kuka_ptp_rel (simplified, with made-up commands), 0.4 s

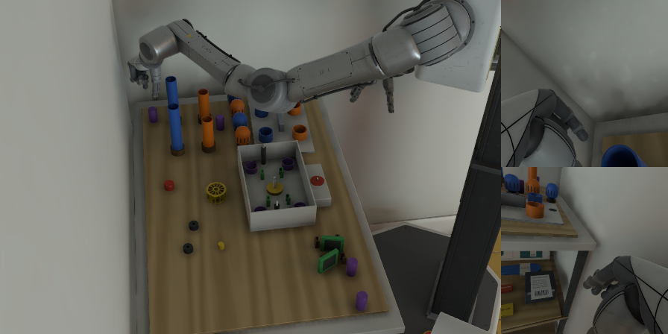R joints -42 19 -27 131 -4 -44 35, 275 -204 779, 5 33 -94, 99 -11 1, 104, tips 9 -10 133, 25 112 135, 7 113 135, -11 113 131. L joints 54 17 -24 54 41 -62 -7, 841 161 924, -2 0 -100, -87 49 2, 26, tips 14 -21 134, 17 -79 135, 7 -47 80, -11 -44 72. Torso joints 817. Base. Camera -49 1509 2079, 29 -68 -68, -92 -39 -1

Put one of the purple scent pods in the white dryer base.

L: PTP_REL {A1 0.52, A2 -1.89, A3 -0.79, A4 -7.48, A5 1.17, A6 5.75, A7 -3.38}
L: GRIP(25.1)
